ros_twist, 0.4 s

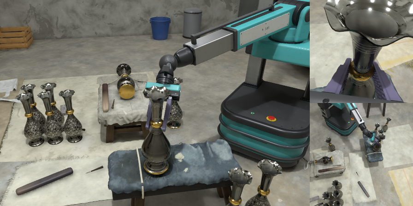R 871 -208 485, 74 31 -59, 39 -92 0, 47. Camera 1515 261 1023, -71 -52 -48, -59 81 0

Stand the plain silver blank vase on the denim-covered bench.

twist: {linear: {x: 0.001, y: 0.001, z: -0.011}, angular: {x: 0.00, y: 0.00, z: 0.00}}
gripper: {position: 0.037}
